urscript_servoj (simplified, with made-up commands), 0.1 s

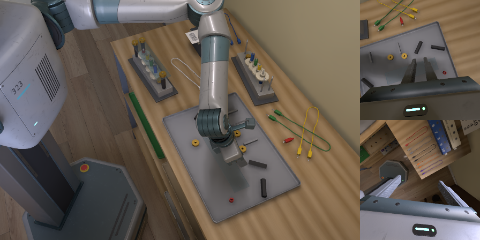R joints 22 131 -9 118 131 -87 16, 332 -503 1228, 0 0 -100, 0 -100 0, 128. L joints 94 18 -114 98 -114 77 116, 675 97 866, 37 21 -91, 49 -87 0, 26. Torso joints 704. Base. Camera 643 -458 1789, -17 57 -80, 97 26 -2
right: servoj([0.3837, 2.2799, -0.1574, 2.0618, 2.2870, -1.5145, 0.2708])
right: rq_move(0)
left: servoj([1.6348, 0.3150, -1.9845, 1.7098, -1.9880, 1.3409, 2.0214])
left: rq_move(203)
set_torso([0.704])
set_base([0.000, 0.000, 0.0000])

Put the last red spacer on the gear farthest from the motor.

right: servoj([0.3836, 2.2827, -0.1534, 2.0565, 2.2921, -1.5190, 0.2683])
left: servoj([1.5986, 0.1646, -1.9644, 1.5978, -1.9707, 1.3605, 2.0549])
set_torso([0.700])
set_base([0.000, 0.000, -0.0004])
